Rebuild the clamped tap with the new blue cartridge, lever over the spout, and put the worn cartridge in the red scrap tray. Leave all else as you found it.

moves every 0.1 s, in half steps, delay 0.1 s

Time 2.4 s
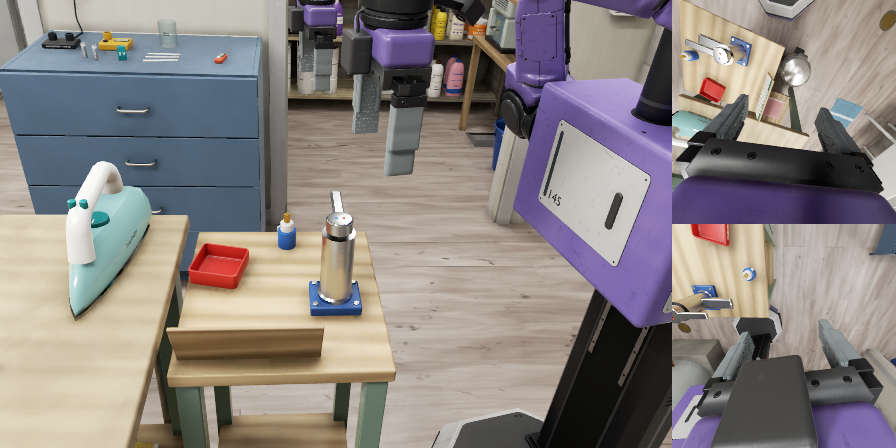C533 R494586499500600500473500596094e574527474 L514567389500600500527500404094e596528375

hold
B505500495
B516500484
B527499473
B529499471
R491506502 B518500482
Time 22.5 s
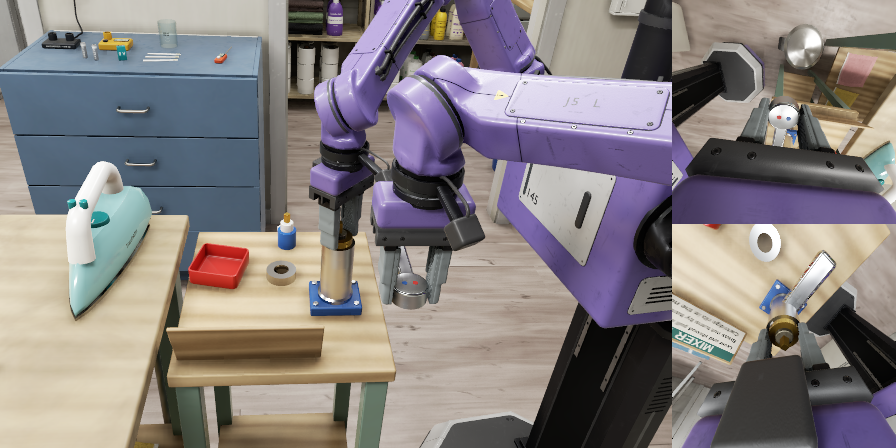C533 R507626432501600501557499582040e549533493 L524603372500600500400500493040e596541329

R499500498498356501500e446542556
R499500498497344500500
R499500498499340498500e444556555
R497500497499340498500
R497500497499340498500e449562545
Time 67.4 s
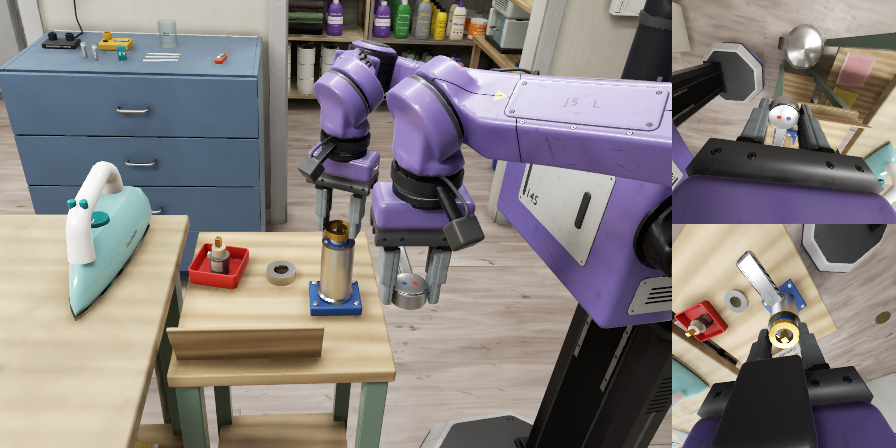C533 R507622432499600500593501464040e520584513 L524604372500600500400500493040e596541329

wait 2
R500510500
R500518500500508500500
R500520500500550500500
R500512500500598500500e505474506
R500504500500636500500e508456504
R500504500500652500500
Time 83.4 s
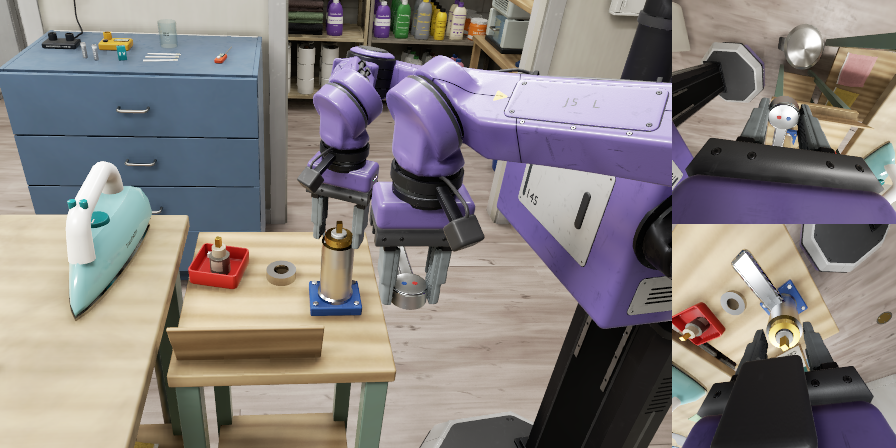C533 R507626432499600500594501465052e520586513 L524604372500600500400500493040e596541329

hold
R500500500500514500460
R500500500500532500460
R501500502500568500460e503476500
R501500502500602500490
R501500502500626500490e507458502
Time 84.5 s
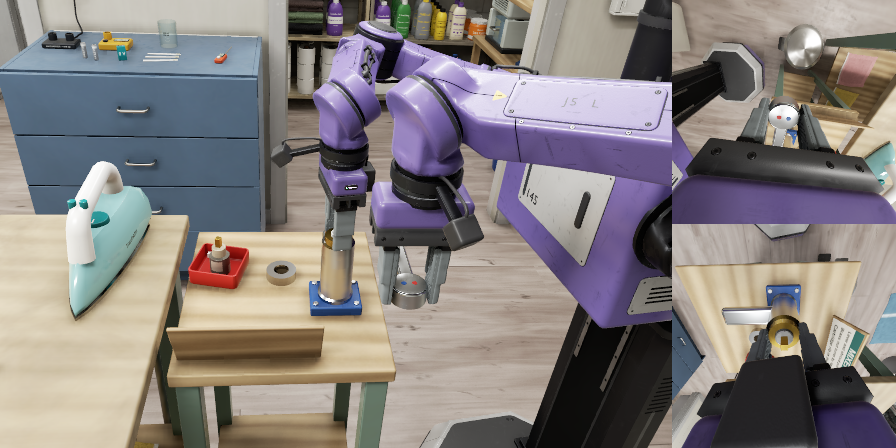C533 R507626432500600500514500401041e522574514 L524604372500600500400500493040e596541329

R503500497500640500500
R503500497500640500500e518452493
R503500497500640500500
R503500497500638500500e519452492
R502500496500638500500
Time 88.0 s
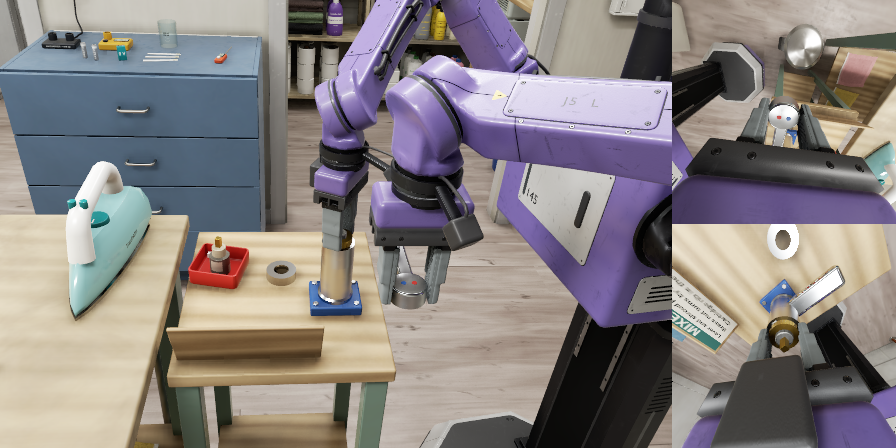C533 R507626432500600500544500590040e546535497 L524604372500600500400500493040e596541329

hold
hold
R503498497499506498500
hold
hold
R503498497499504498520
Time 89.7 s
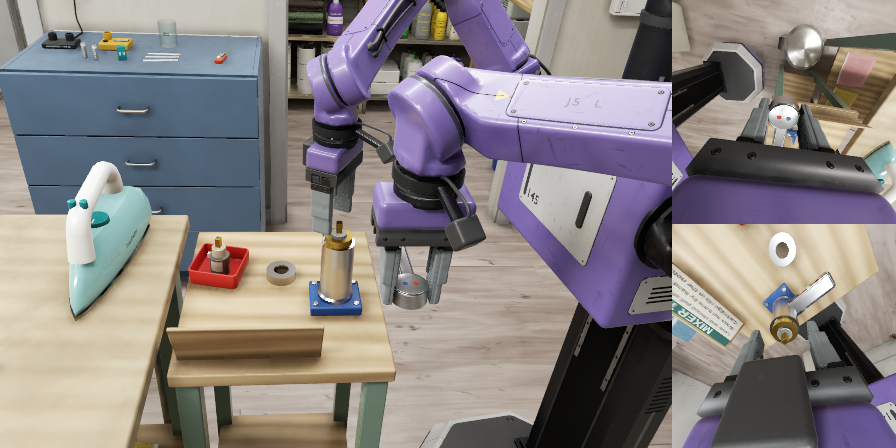C533 R501620435501600499535500594068e543537502 L524604372500600500400500493040e596541329

R413580558500414500503e430580544
R420590554500414500500e434584540
R437594543501426502500e445576525
R459590526501442502500e458564515
R479574512500462503500
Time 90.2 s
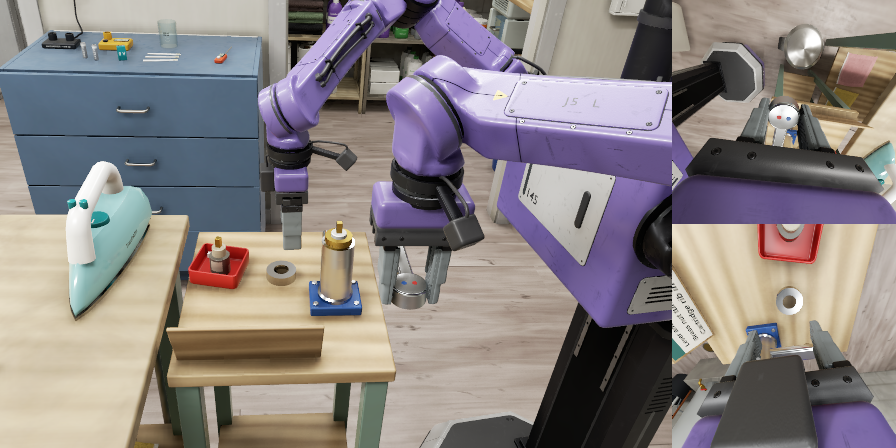C533 R485637446502600500479500598071e530553509 L524604372500600500400500493040e596541329

R493552504
R498530501
R500516500500498500500
R500508500
R500504500
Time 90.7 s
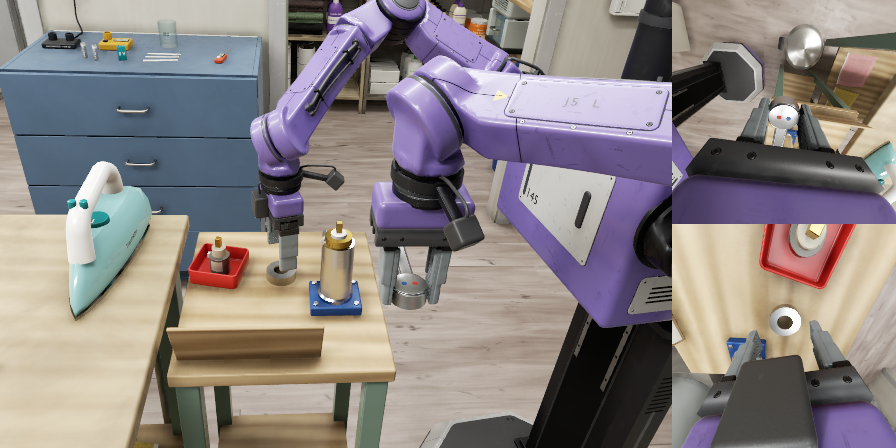C533 R484646447501600500467500594071e528557509 L524604372500600500400500493040e596541329

hold
hold
hold
R498522501498500501500
R500544503500500503500
R500558503
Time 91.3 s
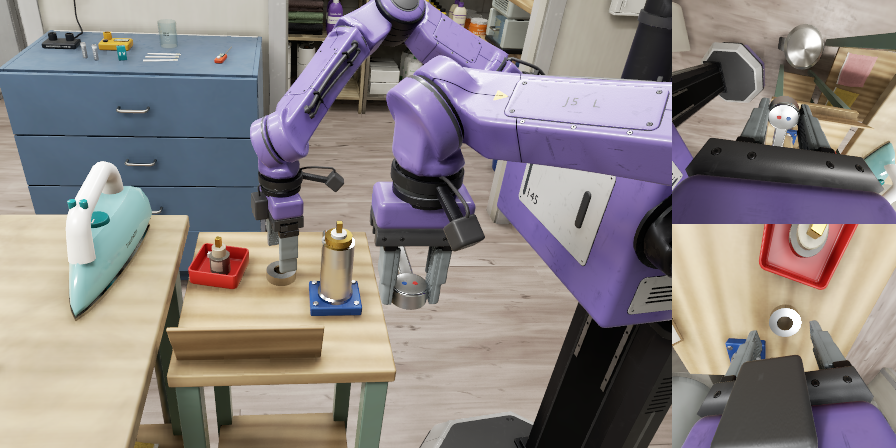C533 R484648447501600500467500594071e527558509 L524604372500600500400500493040e596541329

R500552503
R500536500
R500520500
hold
hold
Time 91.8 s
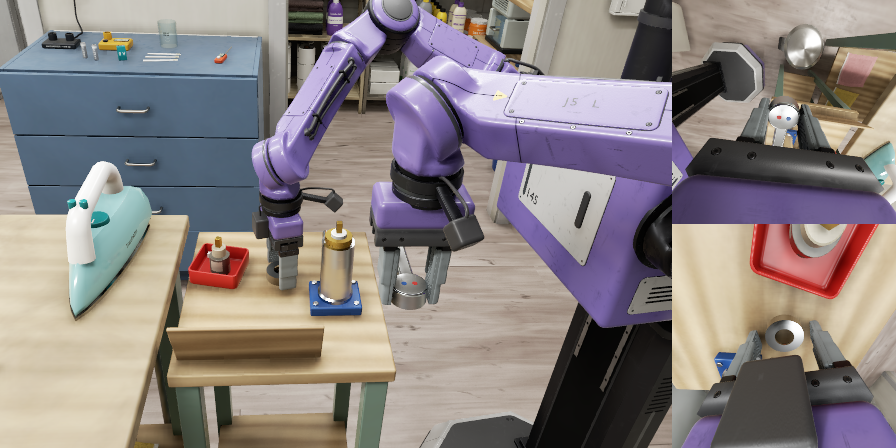C533 R484657448500600500467500594071e526561508 L524604372500600500400500493040e596541329

hold
R500500500500500500460
R500500500500500500460
R500500500500500500460
R500500500500500500490
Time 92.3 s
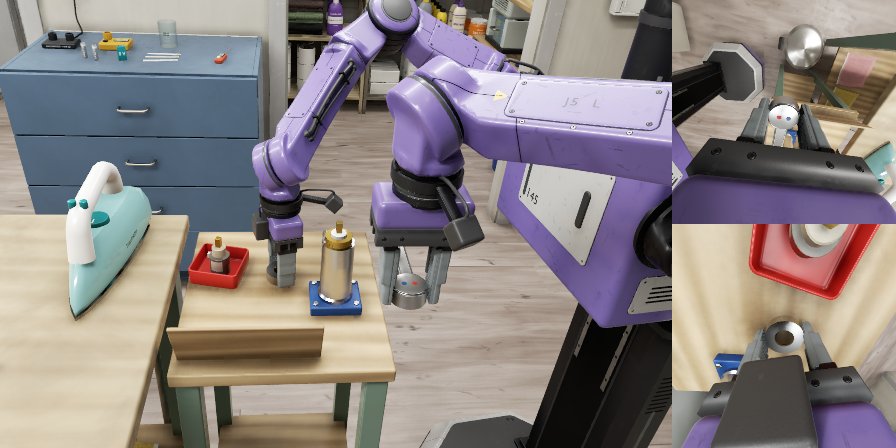C533 R483657448500600500467500594050e526561508 L524604372500600500400500493040e596541329

R500500500500500500490
R500500500500500500490
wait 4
R500470500500496500500e506492513
R503436500500492500500e514478520
R507396496498482501500e523464525
R516376491500472500500e531454521
R526364484500464500500e533454517
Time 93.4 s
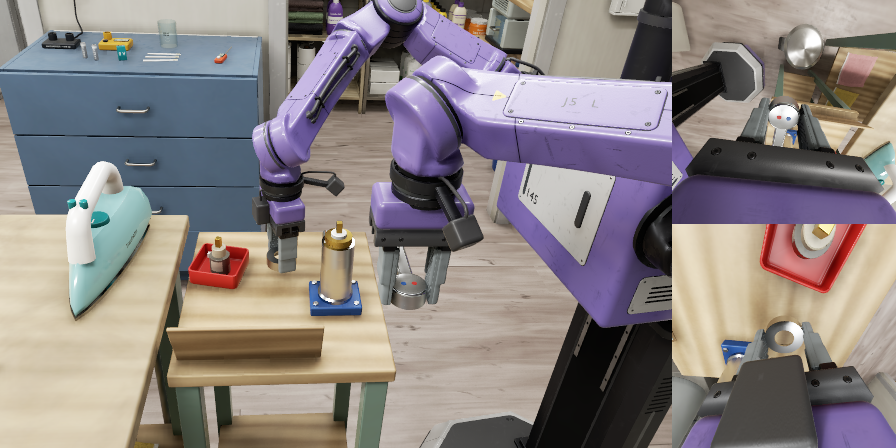C533 R484644447499600499459500591050e529556511 L524604372500600500400500493040e596541329

R536364475502458499500e533454511
R550370466502454499500e532456504
R562378458502452499500e531456497
R574392451500454500500e531458490
R581408447500458500500e527462485
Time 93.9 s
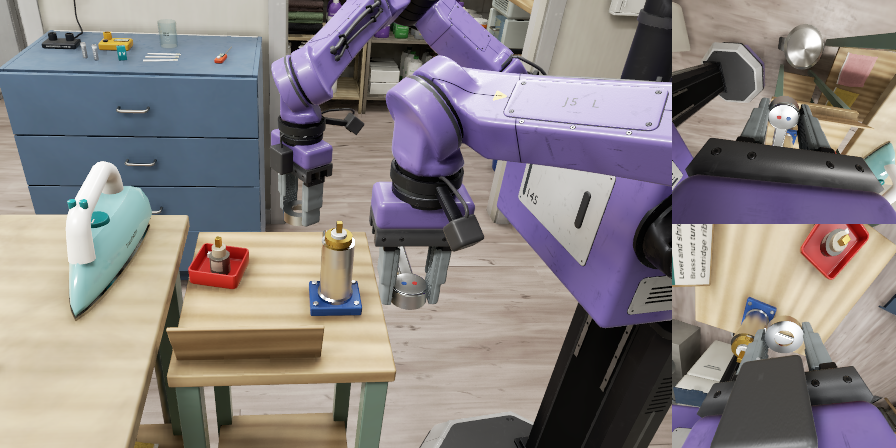C533 R493620441499600500436500577050e534549512 L524604372500600500400500493040e596541329

R578444450499466498500
R566482457500474497500
R545528470500482497500
R526558484500486500500
R512562493500492500500
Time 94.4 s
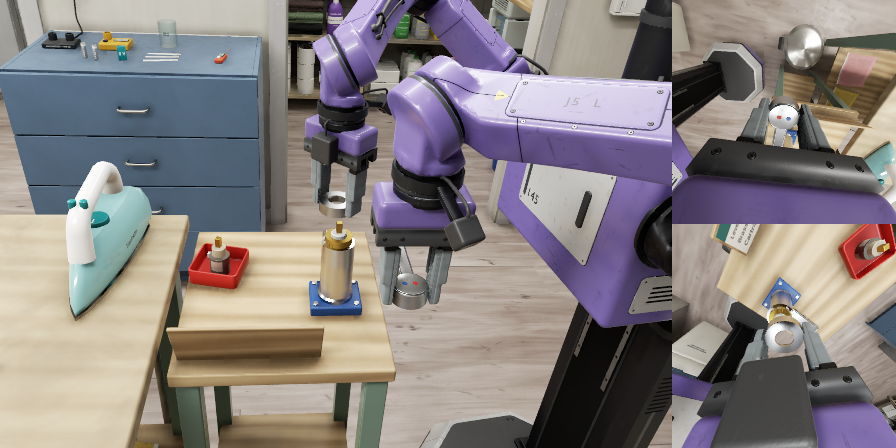C533 R506615432500600500420500561050e537544509 L524604372500600500400500493040e596541329

R504548499
R502528499
R500514500
hold
hold
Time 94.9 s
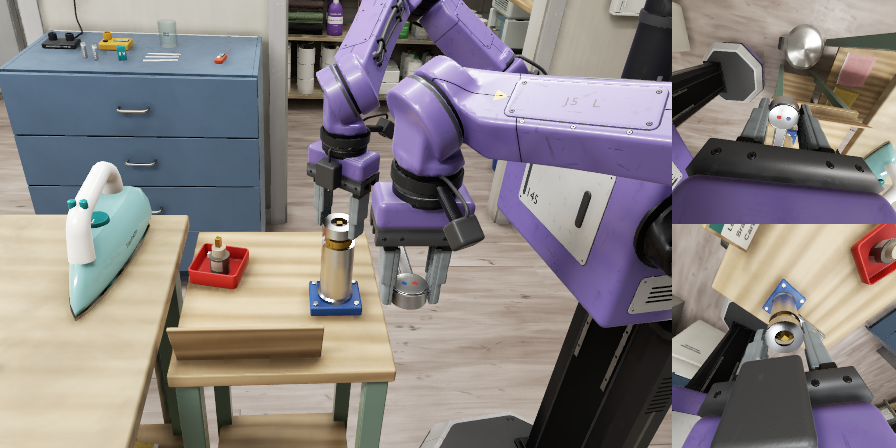C533 R507621432500600500419500559050e536546508 L524604372500600500400500493040e596541329

hold
R500512503e493510504
R500522503
R501528502
R500526500
R500524500
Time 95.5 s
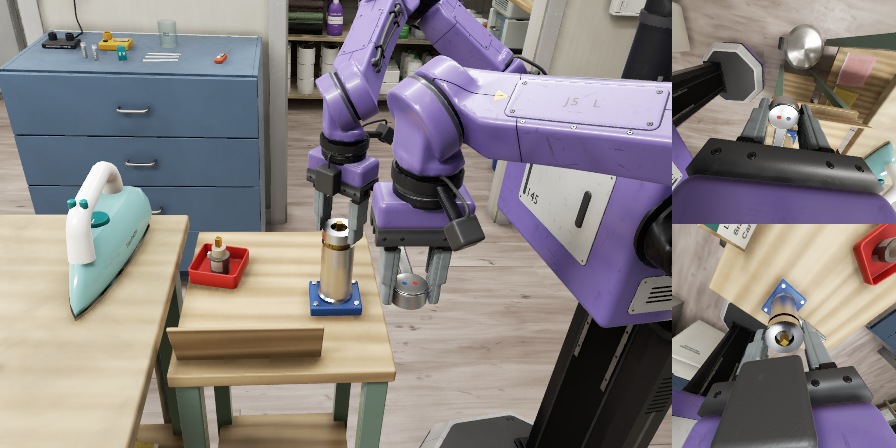C533 R507624432500600500420500559050e534547508 L524604372500600500400500493040e596541329

R500522500
R500524500
R500528500
R500530500
hold
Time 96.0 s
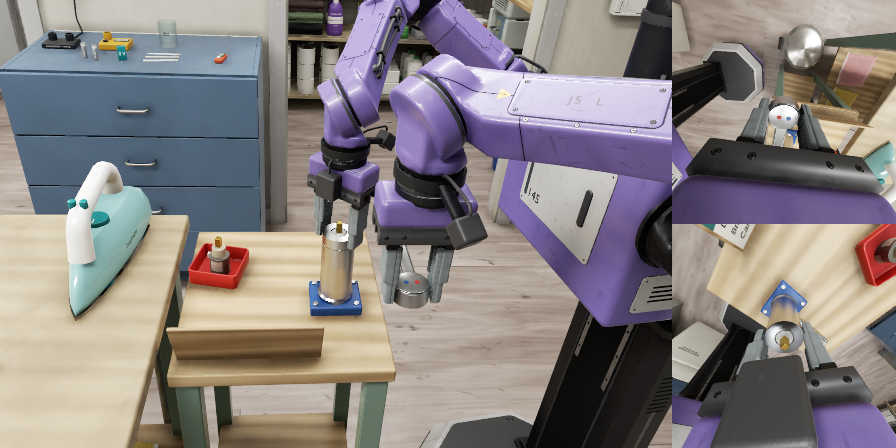C533 R507626432499600500420499559050e534548508 L525603372500600500400500493040e596540329

hold
hold
R499514498
R499504498500500497522
R499502498
hold
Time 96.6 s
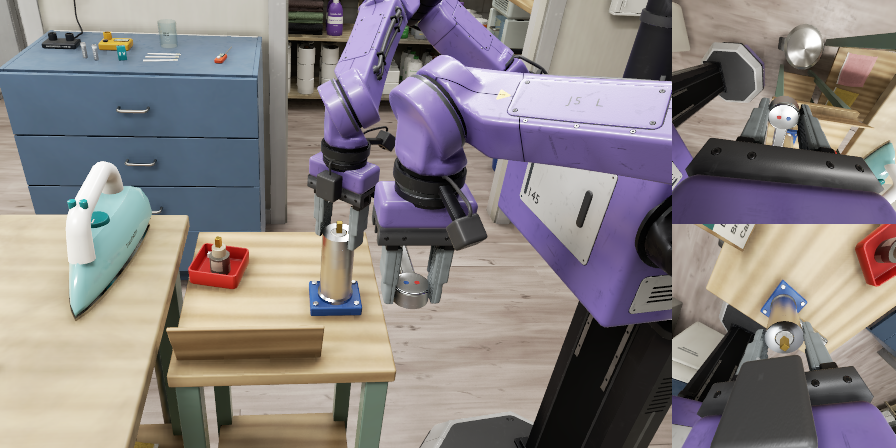C533 R507627432500600500419500559072e534548508 L524604372500600500400500493040e596541329

hold
R503490500 L502498506
R501468502e507494505 L493500526
R498438501e515484508 L483502554
R496406511e526474515 L471504587
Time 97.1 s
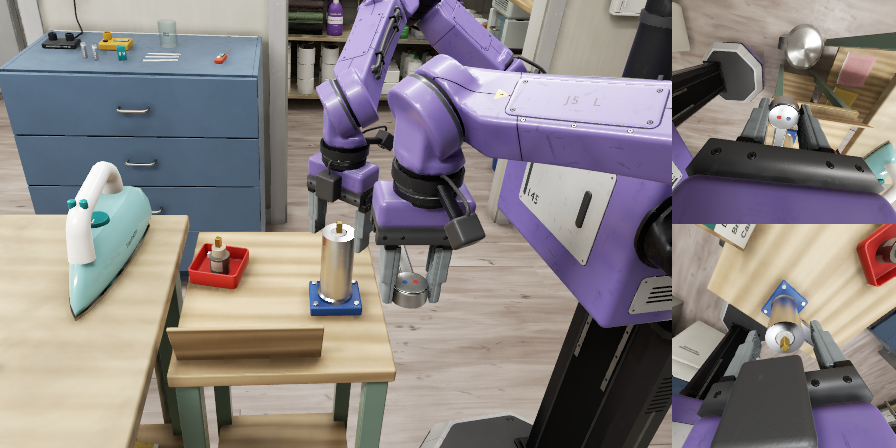C533 R507624432500600500419500559072e535547509 L524604374500600500400500493040e594540331

R496390527e533470524 L466504612
R494404558e534478550 L464504627
R489428590e533490574 L460504633
R484460618e533506598 L460504633
R483480635e533520608 L459504634
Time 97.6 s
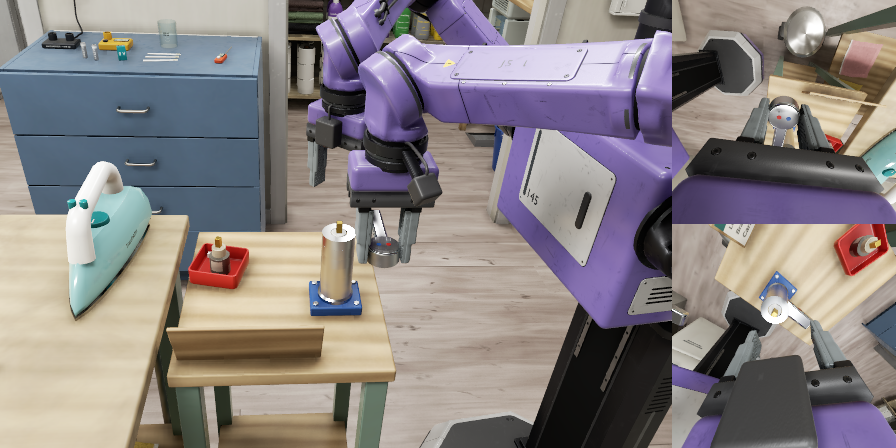C533 R506605441500600499419500559072e542543520 L517604396500600500400500493040e581535348

R481492642502500499500e536532611 L460504633
R481496645e539540608 L462506632
R481496645e541546601 L463514623
R482496643e544550596 L467528609
R483496638e544552586 L475546582
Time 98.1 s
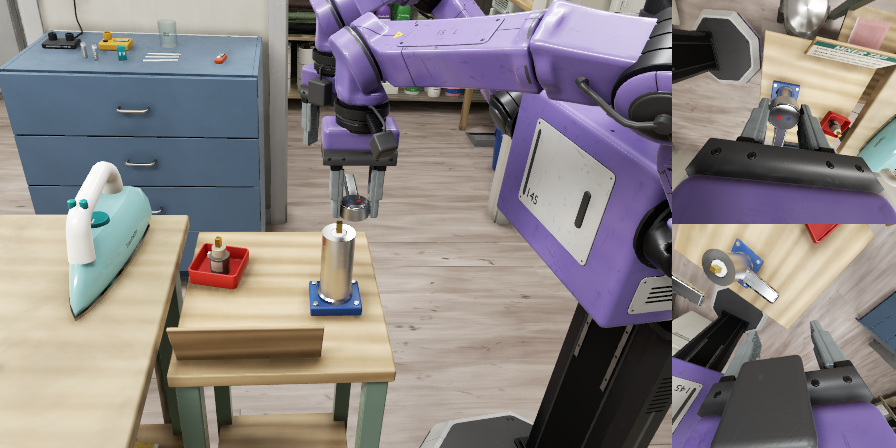C533 R502603470500600499419500559072e550551542 L509606423500600500400500493040e569537368

R483498629e542552575 L484558553
R487498605e534544555 L492552525
R491498576 L496538508
R495500544 L497522500
L500514497
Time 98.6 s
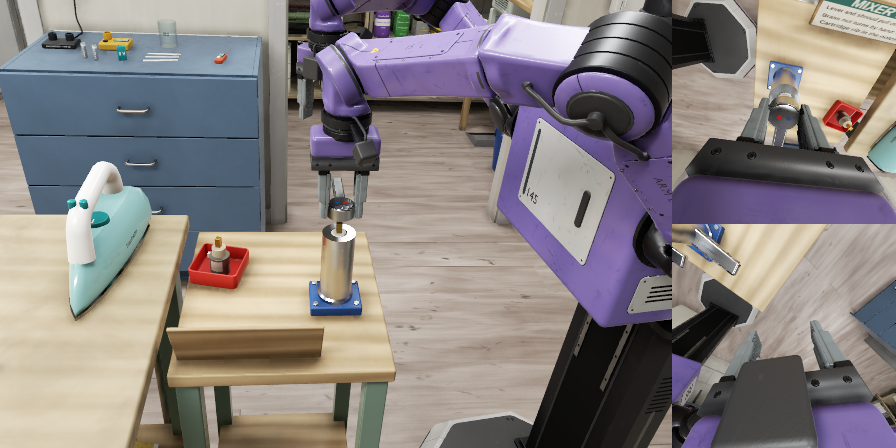C533 R499602492500600499419501559072e557559552 L507615432500600500400500493040e564540374

hold
hold
R500500500 L500500500
hold
hold
L501512502
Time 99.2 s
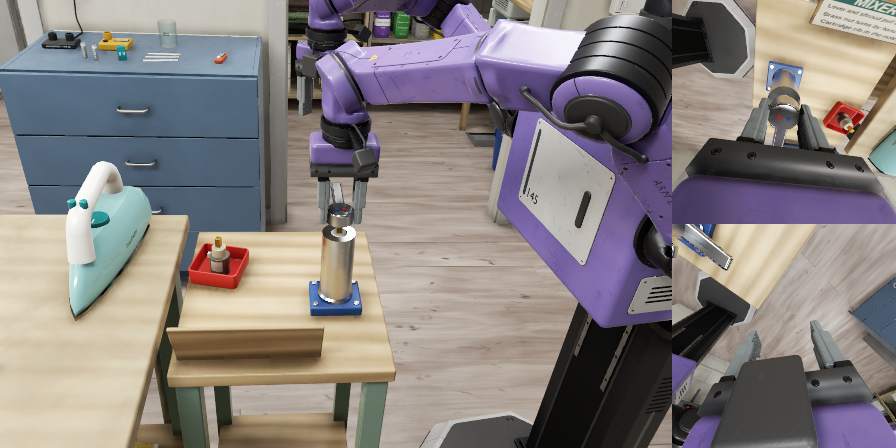C533 R499602494500600500419500559072e557560553 L507617432500600500400500493040e564541374

L501522502
L501530502
L500530500
L500528500
L500526500
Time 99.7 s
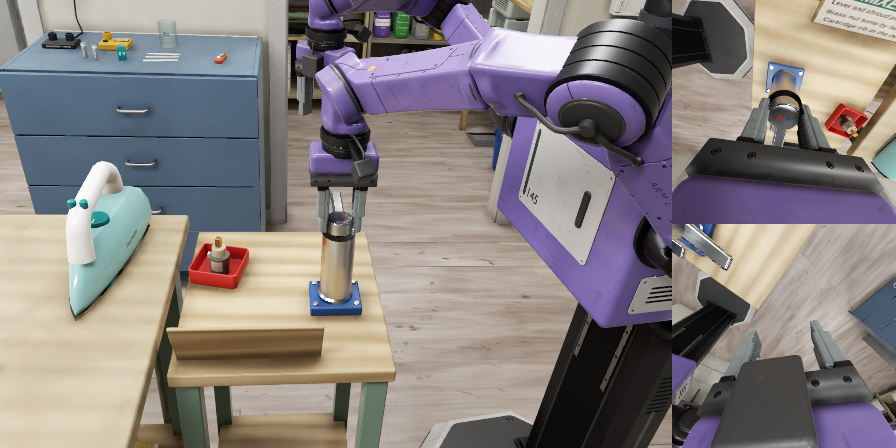C533 R499602494500600500419500559072e557560553 L507621432500600500400500493040e563542374

L500528500
hold
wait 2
L500512500
L500502500499500498523
L500500500
